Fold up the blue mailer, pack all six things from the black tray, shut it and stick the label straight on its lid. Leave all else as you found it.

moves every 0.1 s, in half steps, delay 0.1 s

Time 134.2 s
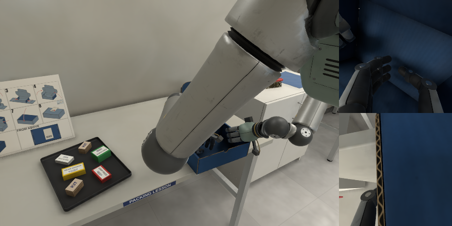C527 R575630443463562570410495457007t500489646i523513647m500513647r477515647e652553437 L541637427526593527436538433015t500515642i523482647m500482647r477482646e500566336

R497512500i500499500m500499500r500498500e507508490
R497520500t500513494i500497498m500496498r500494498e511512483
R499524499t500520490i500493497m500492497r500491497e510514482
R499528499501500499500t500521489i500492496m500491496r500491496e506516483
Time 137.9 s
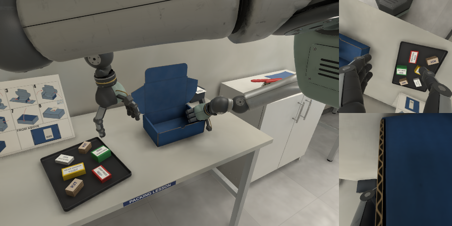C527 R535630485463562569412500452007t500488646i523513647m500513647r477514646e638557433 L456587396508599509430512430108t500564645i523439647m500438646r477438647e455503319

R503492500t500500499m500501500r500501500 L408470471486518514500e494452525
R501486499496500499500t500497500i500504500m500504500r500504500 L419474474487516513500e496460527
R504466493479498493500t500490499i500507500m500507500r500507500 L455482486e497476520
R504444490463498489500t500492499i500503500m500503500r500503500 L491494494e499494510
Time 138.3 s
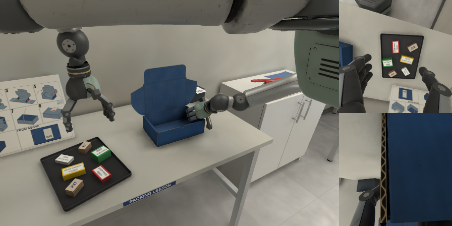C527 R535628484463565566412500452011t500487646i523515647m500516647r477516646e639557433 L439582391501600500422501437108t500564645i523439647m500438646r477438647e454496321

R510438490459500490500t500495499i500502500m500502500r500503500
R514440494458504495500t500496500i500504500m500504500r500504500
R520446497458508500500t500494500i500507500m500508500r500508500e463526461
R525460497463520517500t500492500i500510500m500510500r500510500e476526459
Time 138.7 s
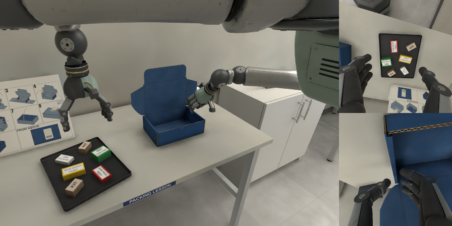C527 R537613482467585541411487456025t500479645i523521647m500522647r477522646e638562426 L439582391500600500422500437108t500564645i523439647m500438646r477438647e454495321

R530472498466532531500i500507500m500507500r500507500e497532452
R537476500466536537500i500503500m500503500r500503500e504530450
R537474503468538538500m500499500r500499500e507524456
R533476501471538538500i500499500
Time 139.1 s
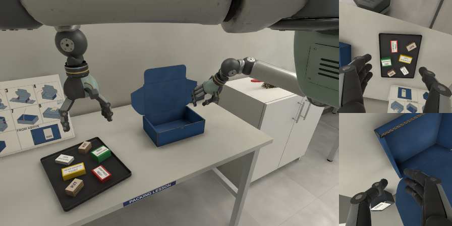C527 R543608482456584531410460482037t500473645i523527647m500528647r477529646e639567418 L439582391500600500422500437108t500564645i523439647m500438646r477438647e454495322

R534476500469538537500r500498500
R534478500469536537500
R533478501471536538500
R533476501471536538500
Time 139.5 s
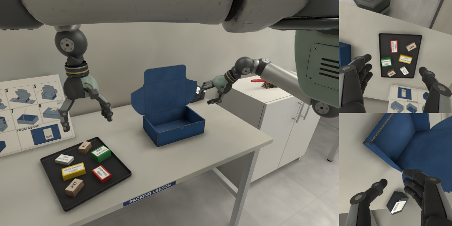C527 R549603482441576527426436519036t500472645i523527647m500527647r477527646e639572407 L439582391500600500422500437108t500564645i523439647m500438646r477438647e454495322

R534476500469536537500
R534476500469538537500
R534476500471538538500
R533476498471536538500
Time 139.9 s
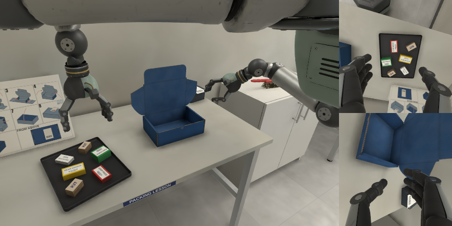C527 R557597482427562530461427556036t500472645i523526647m500526647r477527646e637576394 L439582391500600500422500437108t500564645i523439647m500438646r477438647e454495322

R531476500471536538500
R533476501471538538500
R528480500473532533500
R517490497485516518500
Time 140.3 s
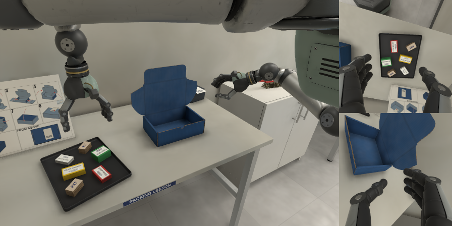C527 R562592483422550537495435576036t500472645i523526647m500526647r477527646e634577386 L439582391500600500422500437108t500564645i523439647m500438646r477438647e454495322

R507496499497504506500
hold
hold
R501500499500500500500
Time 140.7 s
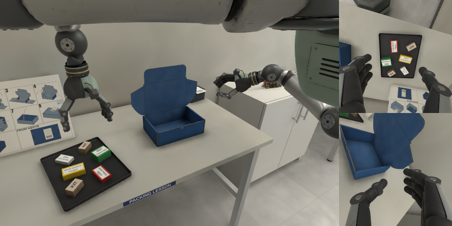C527 R563591483421547539501438578036t500472645i523526647m500526647r477527646e633577384 L439582391500600500422500437108t500564645i523439647m500438646r477438647e454495322

hold
L503496497
L504496496
hold
hold
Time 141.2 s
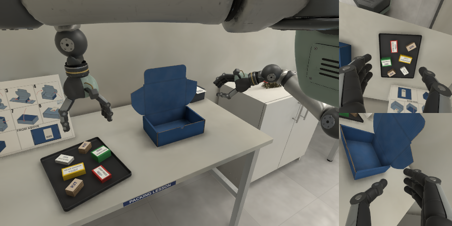C527 R563591483421547539501438578036t500472645i523526647m500526647r477527646e633577383 L439582390500600500422500437108t500564645i523439647m500438646r477438647e454495321

hold
R504498499
R507498499 L506496497 B501501500
R510498496 L510496496 B503502500
R511498494 L511498494 B505503500
R514500494 L514500494 B506504500
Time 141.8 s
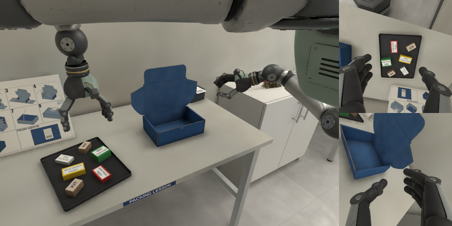C527 R564591482421547539501438578036t500472645i523526647m500526647r477527646e633577384 L439582390500600500422500437108t500564645i523439647m500438646r477438647e453495321

R518500493 L518498493 B507505500
R520498491 L521498490 B508506500
R524498490 L524498487 B509507500
R525498489e506502491 L525498489 B510507500
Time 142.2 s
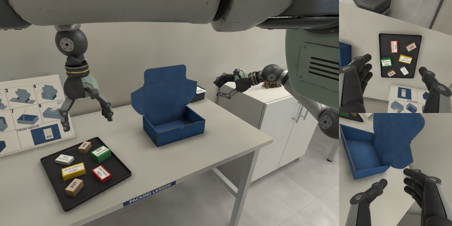C527 R563591483421547539501438578036t500472645i523526647m500526647r477527646e631577384 L439582390500600500422500437108t500564645i523439647m500438646r477438647e450495321

R527498487 L527498487 B511508500
R527500487 L528498489 B512508500
R531500486 L530498487 B512509500
R532498487 L531496486 B513509500
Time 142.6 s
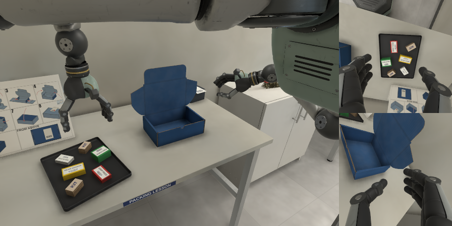C527 R564591483421547539501438578036t500472645i523526647m500526647r477527646e628578384 L439582390500600500422500437108t500564645i523439647m500438646r477438647e444495320

R531498486 L532496484 B513509500
R531500486 L531498486 B513509500
R532498487 L531500486 B513510500
R531498486 L531498486 B513509500
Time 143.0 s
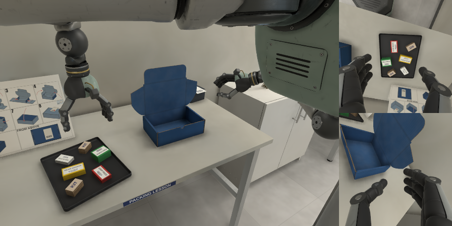C527 R564591483421547539501438578036t500472645i523526647m500526647r477527646e627578385 L439582390500600500422500437108t500564645i523439647m500438646r477438647e439495320

R528500486 L527498487 B511508500
R530500487 L530498487 B511508500
R527498487 L528498489 B511508500
R523498489 L523498489 B510507500
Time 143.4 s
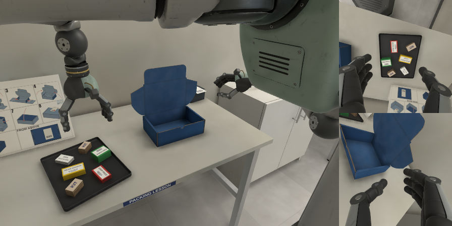C527 R564591483421547539501438578036t500472645i523526647m500526647r477527646e624578385 L440582390500600500422500437108t500564645i523439647m500438646r477438647e432495320

R520500491 L520498491 B508506500
R518500493 L518498493 B507505500
R517498491 L518496493 B506505500
R514498494 L514498494 B505504500
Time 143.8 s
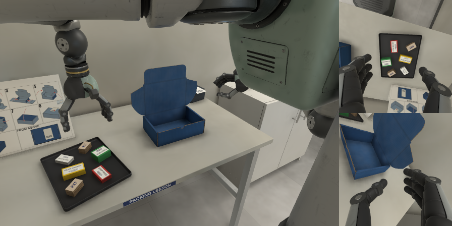C527 R564591483421547539501438578036t500472645i523526647m500526647r477527646e623578385 L439582391500600500422500437108t500564645i523439647m500438646r477438647e429495321

R510498496 L510498496 B503502500
L507498496
hold
hold
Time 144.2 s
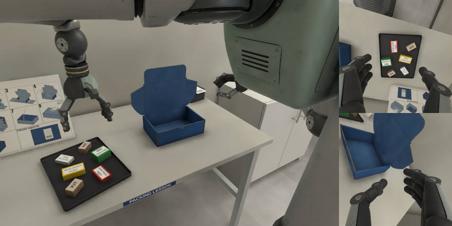C527 R563591483421547539501438579036t500472645i523526647m500526647r477527646e623578386 L439582390500600500422501437108t500564645i523439647m500438646r477438647e428495321

R503500500
hold
hold
hold
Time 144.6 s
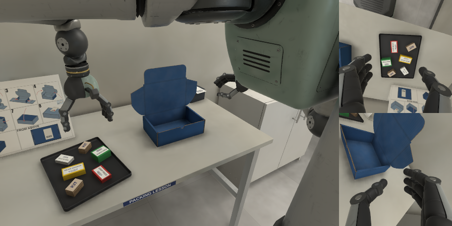C527 R564591483421547539501438578036t500472645i523526647m500526647r477527646e623578386 L439582390500600500422501437108t500564645i523439647m500438646r477438647e428495321

hold
R501498499e506500500 L489520500503474500500t500498500m500502500e499498501
R500498500501500501500e513500499 L473544502503448500500t500495500i500503499m500506500r500504499e500502500
L467550502503440500500t500491500i500507499m500509500r500507499
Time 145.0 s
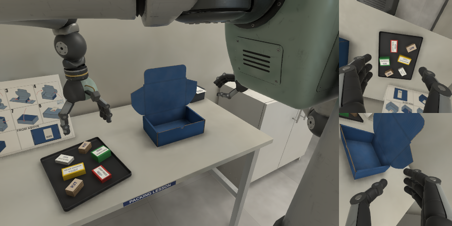C527 R564591483421547539502438578036t500472645i523526647m500526647r477527646e623578386 L437585391500600501432501427106t500563645i523439647m500439646r477438647e428495321

L467552502503440500500t500489500i500510500m500511501r500510500
L469552503504440499500t500491500i500510500m500511500r500510500
L472550503504440499500t500493500i500511500m500511500r500511500
L470550502504440501500t500495500i500512500m500512500r500512500
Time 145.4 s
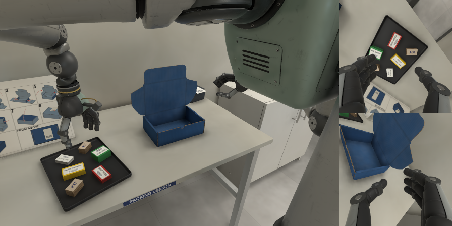C527 R563591483421547539502438578036t500472645i523526647m500526647r477527646e625578385 L429599392501600503477503403081t500552645i523451647m500453647r477451646e428499321

L469552503504440501500t500494500i500512500m500505500r500512500
L469552503503440500500t500493500i500505500m500505500r500505500
L469550503503438500500t500491500i500505500m500504500r500505500
L470548502504440501500t500491500
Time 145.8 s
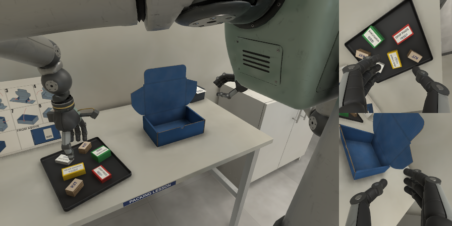C527 R563591483421547539502438578036t500472645i523526647m500526647r477527646e625578385 L421611392499600505524505403068t500546645i523461647m500461647r477460646e428504324

L473546502504446501500t500499500m500502500
L484526502503466500500t500491499i500507499m500507499r500507499
L497506500t500498500i500501500m500501500r500501500
Lt500496500i500501500m500501500r500501500
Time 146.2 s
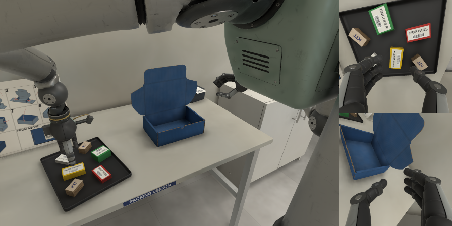C527 R563591483421547539502438578036t500472645i523526647m500526647r477527646e625578385 L417618393497600506549506413058t500540645i523465646m500465646r477465646e429507326

Lt500499500i500497500m500498500r500498500
Li500498500m500498500r500498500
L501498499
hold
R504498499
hold
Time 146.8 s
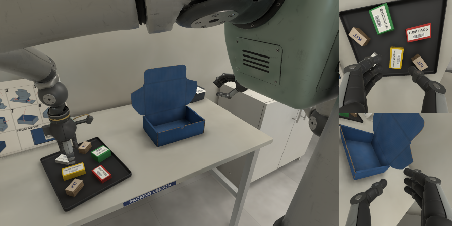C527 R563591483421547539502438578036t500472645i523526647m500526647r477527646e625578385 L417618393497600506549507413058t500538645i523463646m500463646r477463646e429507326

hold
hold
L501528501i500501500m500501500r500501500
L500558503t500498500m500502500
L501564501m500501500
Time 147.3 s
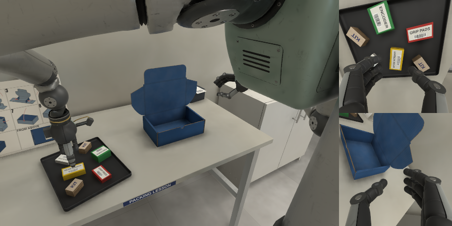C527 R564591483421547539502438578036t500472645i523526647m500526647r477527646e625578385 L417622393497600506549507413057t500538645i523464646m500463646r477463646e429508327

L499554501t500494499i500503500m500503500r500503500
L500548500t500498500i500502500m500502500
L504540499t500496500i500502500m500503500
L504522499t500501500m500501500
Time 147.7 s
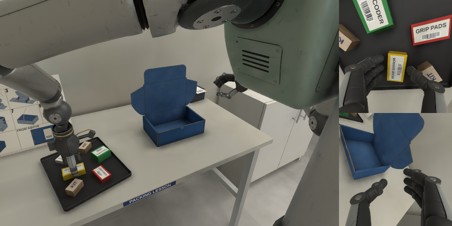C527 R563591483421547539502438578036t500472645i523526647m500526647r477527646e625578385 L417636393497600506549506413051t500535645i523466646m500466646r477466646e431516332

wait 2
Lt500498500i500502500m500502500r500501500
Lt500494500i500505500m500505500r500505500
Lt500491500i500508500m500508500r500508500
Lt500495500i500505500m500505500r500510500
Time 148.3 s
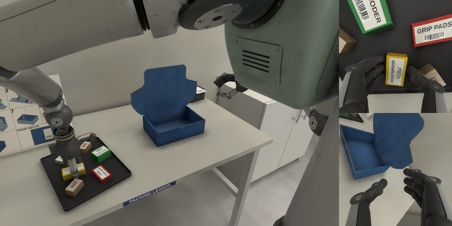C527 R564591483421547539502438578036t500472645i523526647m500526647r477527646e625578385 L417636393497600506549507413048t500534645i523467646m500468647r477467646e431516333

Lt500495500i500505500m500505500r500505500
Lt500501500i500505500m500499500r500499500
Lt500499500i500501500m500501500r500501500
Lt500494498i500501499m500502499r500504499
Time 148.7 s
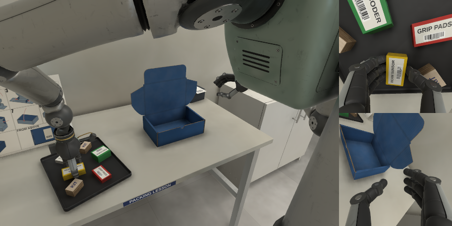C527 R564591483421547539502438578036t500472645i523526647m500526647r477527646e625578385 L417636393497600506549507413040t500530645i523473647m500472647r477472647e431516332

Lt500488497i500504499m500506499r500506499
Lt500486496i500506498m500507498r500507498
hold
Li500507499r500507499
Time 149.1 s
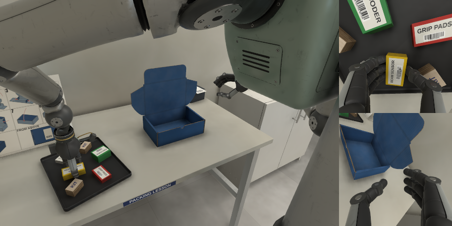C527 R563591483421547539502438578036t500472645i523526647m500526647r477527646e625578385 L417636393497600506549507413038t500528644i523473646m500473646r477473646e431516332

Li500506499
hold
hold
L501462499e494476492
L504428501500502500500
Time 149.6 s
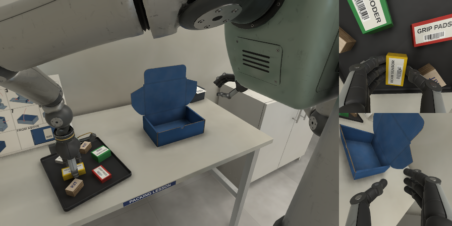C527 R563591483421547539502438578036t500472645i523526647m500526647r477527646e625578385 L417636393497600506549507413037t500528644i523473646m500473646r477474647e431516332

L514420511501508501500
L530436524501514501500
L551456548501528499500
L571470570503542497500
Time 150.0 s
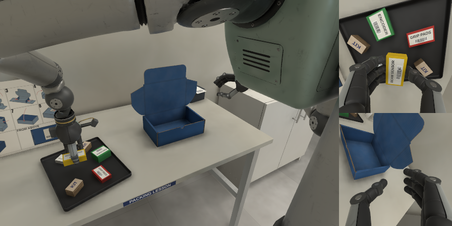C527 R564591482421547539502438578036t500472645i523526647m500526647r477527646e625578385 L423620399498600508537508408037t500528644i523473646m500473646r477474647e429509330

L578480577504546499500
L581482580504546499500e503502565
R503498497 L582482579504546499500
L580480576504546499500
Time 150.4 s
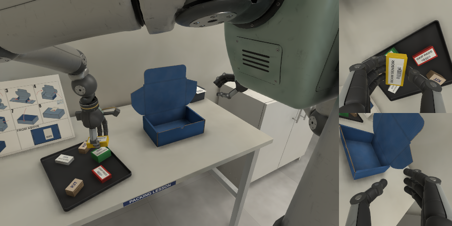C527 R563591483421547539502438578036t500472645i523526647m500526647r477527646e625578385 L440616417503599511504511401037t500528644i523473646m500473646r477474647e430510344

L584482577504548499500
L584484577506546500500
L584488577506544500500
L584490574504540499500e530502583
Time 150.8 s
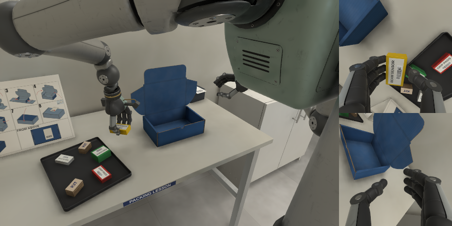C527 R564591483421547539502438578036t500472645i523526647m500526647r477527646e625578385 L458613434507599513469515406037t500528644i523473646m500473646r477474647e434512360

L590492574504538499500e536498589
L585494570503534500500
L588496570503532500500
L588496570504532499500
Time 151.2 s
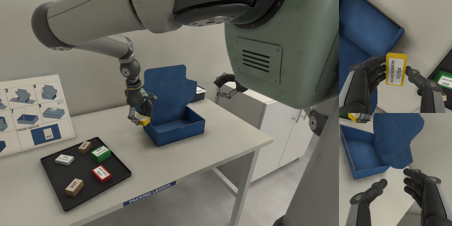C527 R564591483421547539502438578036t500472645i523526647m500526647r477527646e625578385 L478612450512599512445517418037t500528644i523473646m500473646r477474647e443513378

L589498572504534499500
L587498569504534499500
L588496567504534499500
L587496569506532500500e582492576
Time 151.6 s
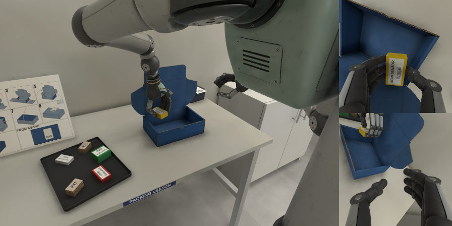C527 R564591483421547539502438578036t500472645i523526647m500526647r477527646e625578385 L497612466516598511426520436037t500528644i523473646m500473646r477474647e458514395

L587502569506534500500
L580512562503532500500
L560536542503520500500
L538558524
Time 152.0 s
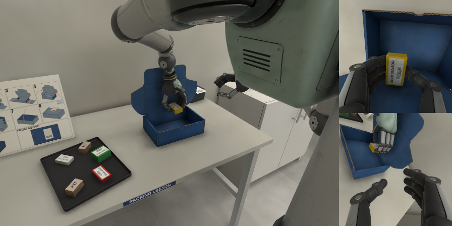C527 R564591483421547539502438578036t500472645i523526647m500526647r477527646e625578385 L513615479519598509414521453037t500528644i523473646m500473646r477474647e474513407

L523576511
L516578507
L511562506
L507538501t500491498i500505499m500504499r500506498
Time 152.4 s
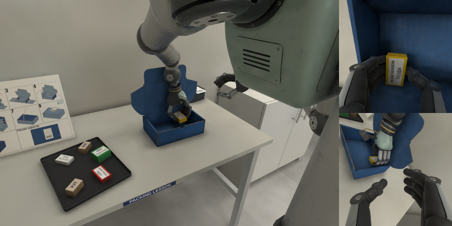C527 R564591483421547539502438578036t500472645i523526647m500526647r477527646e625578385 L518632482519598510414521454037t500528644i523473646m500473646r477474647e494524411

L503518500t500497500i500502500m500502500r500502500
L500504497500500500500t500501500i500499500m500499500r500499500
hold
Li500499500m500499500r500499500
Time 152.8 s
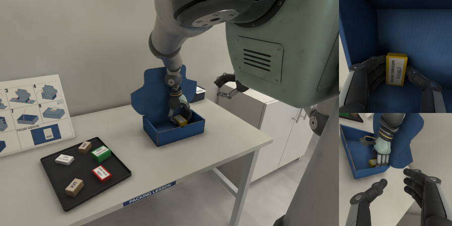C527 R564591483421547539502438578036t500472645i523526647m500526647r477527646e625578385 L519635483519598510414521454040t500530645i523472647m500472646r477472647e499526411

Lt500501500i500499500m500499500r500499500
Lt500503500i500497500m500497500r500497500
hold
Li500497500r500497500
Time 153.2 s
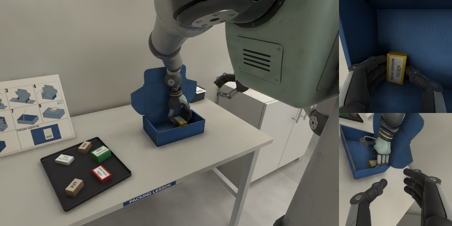C527 R564591483421547539502438578036t500472645i523526647m500526647r477527646e625578385 L519635483519598510414521454045t500532645i523470647m500470646r477470647e499526411

Lm500498500
L497490494
L489450489
L479406485t500502500i500498500m500498500r500498500
L466396478500500500500t500505500i500495500m500496500r500495500
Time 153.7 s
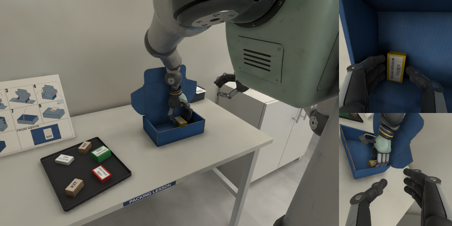C527 R564591483420547539502438578036t500472645i523526647m500526647r477527646e625578385 L518631482519598510414521454047t500533645i523469647m500469646r477469647e492523411

L457410466499498501500i500496500m500496500
L440448449496494504500
L423478435494492506500
L410494426493492507500e423488450
